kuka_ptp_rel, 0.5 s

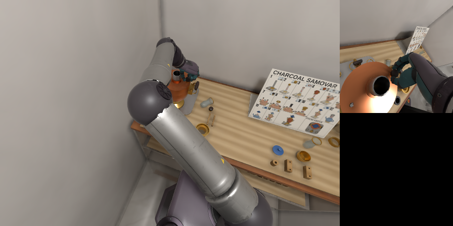R joints -69 61 -54 69 9 66 89, 568 290 258, 1 0 -100, 53 -85 0, 20, tips 14 29 124, 23 64 125, 6 63 125, -10 43 56, -22 42 51. Torso joints 748. Base. Camera 6 180 858, 48 18 -86, 35 -94 0

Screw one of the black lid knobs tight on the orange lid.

PTP_REL {A1 -1.17, A2 -10.04, A3 5.58, A4 15.21, A5 -5.75, A6 -26.33, A7 -23.49}
GRIP(27.2)
SET_thumb({thumb_x -1.8, thumb_y -13.9, thumb_z 2.4})
SET_index({index_x 1.1, index_y 7.5, index_z 1.2})
SET_middle({middle_x -0.3, middle_y 9.7, middle_z 2.5})
SET_ring({ring_x 0.2, ring_y -1.6, ring_z 0.4})
